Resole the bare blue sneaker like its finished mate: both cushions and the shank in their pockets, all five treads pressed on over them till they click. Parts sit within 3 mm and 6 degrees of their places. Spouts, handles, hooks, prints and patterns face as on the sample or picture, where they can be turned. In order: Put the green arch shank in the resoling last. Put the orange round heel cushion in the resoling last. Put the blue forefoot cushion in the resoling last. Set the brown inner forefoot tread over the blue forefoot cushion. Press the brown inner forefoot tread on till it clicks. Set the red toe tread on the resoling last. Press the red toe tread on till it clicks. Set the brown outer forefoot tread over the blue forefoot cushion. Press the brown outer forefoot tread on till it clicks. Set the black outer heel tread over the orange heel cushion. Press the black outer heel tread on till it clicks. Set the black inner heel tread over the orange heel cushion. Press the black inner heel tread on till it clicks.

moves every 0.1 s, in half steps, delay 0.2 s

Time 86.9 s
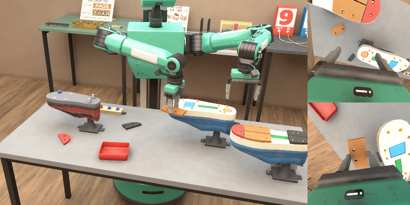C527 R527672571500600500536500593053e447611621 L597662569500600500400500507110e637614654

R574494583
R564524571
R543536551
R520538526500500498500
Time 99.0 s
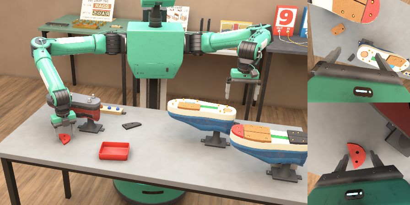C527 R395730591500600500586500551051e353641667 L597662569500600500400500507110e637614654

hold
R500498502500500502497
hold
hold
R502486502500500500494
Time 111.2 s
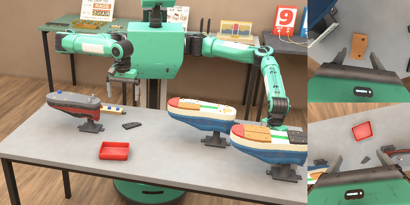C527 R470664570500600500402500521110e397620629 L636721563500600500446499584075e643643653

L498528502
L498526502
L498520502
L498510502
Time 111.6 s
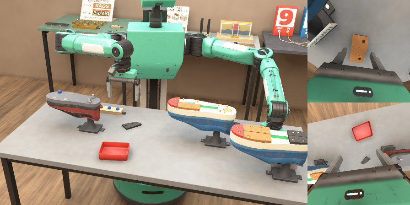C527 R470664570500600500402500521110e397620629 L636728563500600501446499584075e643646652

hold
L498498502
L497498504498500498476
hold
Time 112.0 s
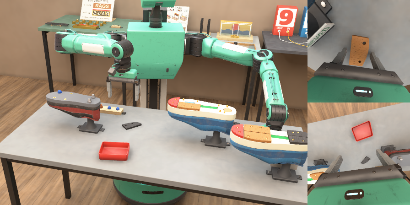C527 R470664570500600500402500521110e397620629 L636730563500600501446499584075e643647652

L498496502
hold
hold
hold
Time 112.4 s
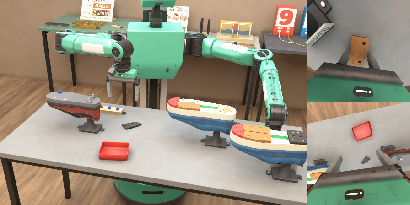C527 R470664570500600500402500521110e397620629 L636730563501600500446500584053e643647652

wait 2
L498484502500500500494
L498468502e496486497
L497448504e500478500
L497428504e501468504
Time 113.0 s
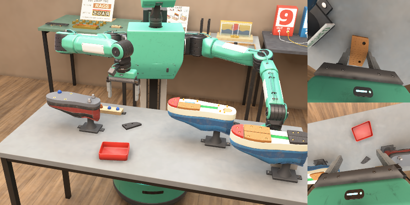C527 R470664570500600500402500521110e397620629 L636728563500600500446500584053e643645652

L493402505
R498498502 L486378508
L473370515
L458374519e500450512
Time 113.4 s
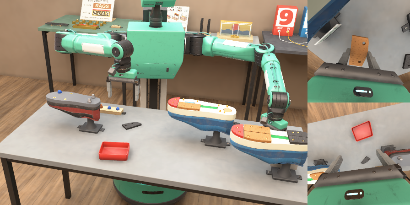C527 R470664570500600500402500521110e397620629 L635708563500600500446500584052e645637656

L442382526500504500500e498450510
L429392532502508500504e496456509
L417406540502516500500e496462509
L404418543502524500500e493466505
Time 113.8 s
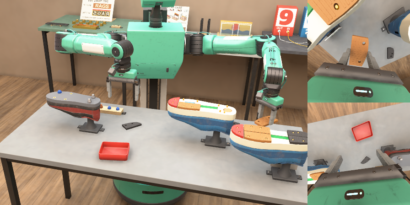C527 R469664570500600500402500521110e397620628 L624683568501600500449501586052e646627660

L396430548500530500500e492472501
L389442551500532502500e487474494
L385454552502534502500e482476487
L380462553502536500500e477476481
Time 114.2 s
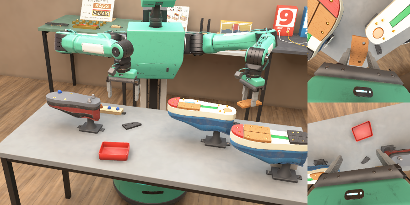C527 R469664570500600500402500521110e397620628 L602668578501600499467501594052e645620661

L380470555502538500500e474478477
L378476555502538500500e469478472
L378486555500534502500e463478467
L378498557500532502500e458482462
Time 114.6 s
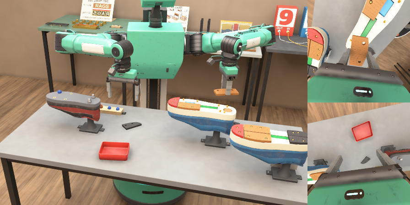C527 R469664570500600500402500521110e397620628 L577661589501600500494500600052e640614658

L382518555502530500500e457490457
L391538549502526500500e454500453
L422554534502518502500e467512461
L455562522500512502500e481520472
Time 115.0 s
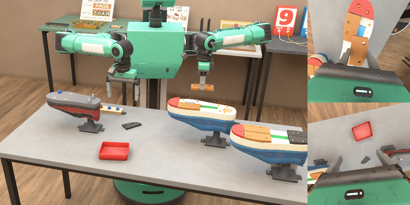C527 R469664570500600500402500521110e397620628 L552664601501600500516500599052e631611650

L481554513500506502500
L493538505
L498522502
L500512502
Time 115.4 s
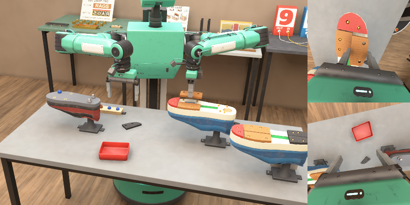C527 R469664570500600500402500521110e397620628 L546676603500600500521500598052e629615646

hold
hold
L500498502
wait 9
L502502502
L502504502500502500500
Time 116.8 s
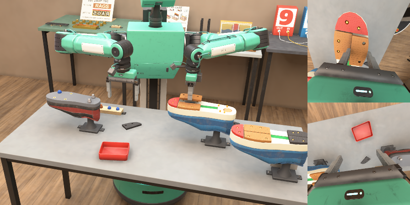C527 R469664570500600500402500521110e397620628 L546678603500600500521500598052e629616645

L500506502
L499506504
L499506504
L500506502500500500504
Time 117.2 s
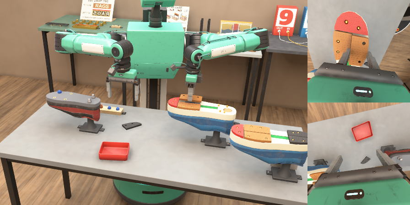C527 R469664570500600500402500521110e397620628 L546679603500600500522500598053e630617645

L500506502
L500506502
hold
L500500502500500500504
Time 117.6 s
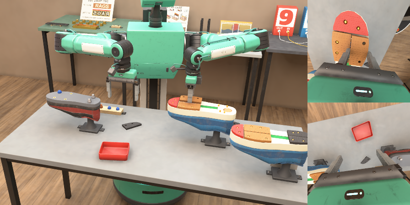C527 R469664570500600500402500521110e397620628 L546681603500600500522500598054e630618645

hold
hold
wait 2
L500498502500500500510
L500498502500500500509
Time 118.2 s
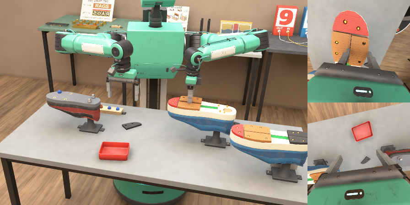C527 R469664570500600500402500521110e397620628 L546681603500600500522500598054e630618645

hold
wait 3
L500488502
L500480502500500500460
L500482502498500500460
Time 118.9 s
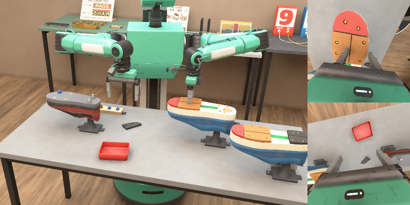C527 R469664570500600500402500521110e397620628 L546681603500600500522500598063e630618645

L502488502498500500460
L502494502500500500480
L500500502
L500508502
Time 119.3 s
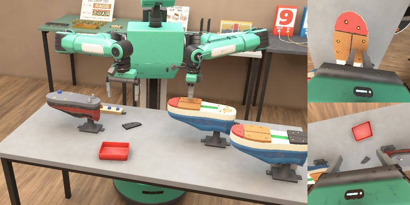C527 R469664570500600500402500521110e397620628 L547678603500600500522500598013e630617645

L500512502
L500512502e496500497
L500510502
L500512502
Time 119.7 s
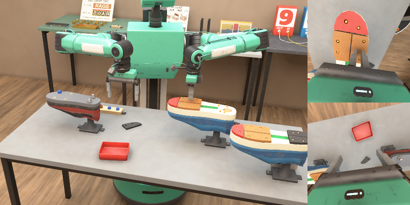C527 R469664570500600500402500521110e397620628 L547680603500600500522500598013e630617645

L500516502
L500524502
L500532502
L502538502
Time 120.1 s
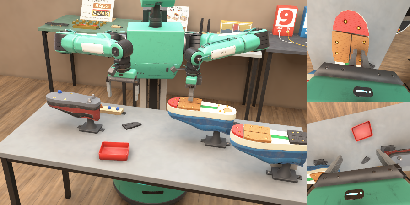C527 R469663570500600499402500521110e397620628 L547681603500600499522501598013e630618645

L500542502
L502544502
hold
hold
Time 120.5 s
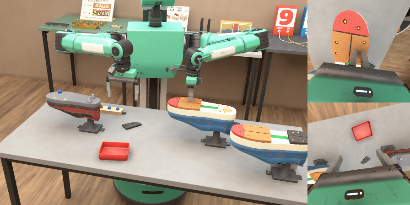C527 R469663570500600499402500521110e398620628 L547681603500600499522501598013e630618645

hold
L500528502
L500512502
L500498502
L500484502
